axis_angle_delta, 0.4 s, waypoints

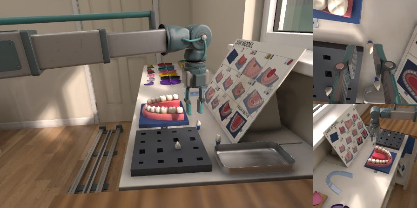R 286 -691 72, 0 1 -100, 18 -98 -1, 25. Base. Camera -336 -573 338, 93 1 -36, -1 -100 -6

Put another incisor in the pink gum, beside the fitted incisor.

position: -0.8 -1.0 -1.2; rotation: -0.20 0.09 -0.98 4.1
base: 0.0 0.0 0.0
